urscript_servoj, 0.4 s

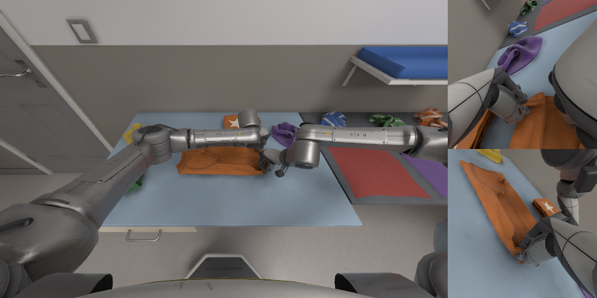R joints 62 69 -79 121 -133 46 -128, 511 -184 780, 0 0 -100, 87 50 0, 0, tips 17 44 135, 22 59 135, 8 57 136, -11 51 131. L joints 69 13 -76 82 49 -56 38, 643 -180 778, -3 4 -100, -64 77 5, 0, tips 16 -35 134, 25 -52 135, 5 -52 136, -11 -52 131. Torso joints 644. Base. Head 0 48. Camera 133 -2 1341, 67 0 -74, 0 -100 0
servoj([1.0881, 1.2086, -1.3743, 2.1048, -2.3126, 0.8002, -2.2420]) # right
rq_move(255) # right
set_thumb([0.017, 0.044, 0.135]) # right
set_index([0.022, 0.059, 0.135]) # right
set_middle([0.008, 0.057, 0.136]) # right
set_ring([-0.011, 0.051, 0.131]) # right
servoj([1.2122, 0.2295, -1.3230, 1.4268, 0.8616, -0.9815, 0.6611]) # left
rq_move(255) # left
set_thumb([0.016, -0.035, 0.134]) # left
set_index([0.025, -0.052, 0.135]) # left
set_middle([0.005, -0.052, 0.136]) # left
set_ring([-0.011, -0.052, 0.131]) # left
set_torso([0.644])
set_base([0.000, 0.000, 0.0000])
set_head([-0.0012, 0.8371])

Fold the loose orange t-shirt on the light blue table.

servoj([1.1107, 1.2094, -1.3594, 2.1303, -2.2987, 0.8497, -2.2176]) # right
set_thumb([0.023, 0.086, 0.111]) # right
set_index([0.021, 0.038, 0.125]) # right
set_middle([0.006, 0.043, 0.129]) # right
set_ring([-0.011, 0.052, 0.131]) # right
servoj([1.2184, 0.2549, -1.3070, 1.4604, 0.8735, -0.9789, 0.6456]) # left
set_thumb([0.022, -0.077, 0.113]) # left
set_index([0.019, -0.030, 0.124]) # left
set_middle([0.006, -0.039, 0.128]) # left
set_base([0.000, 0.000, -0.0001])
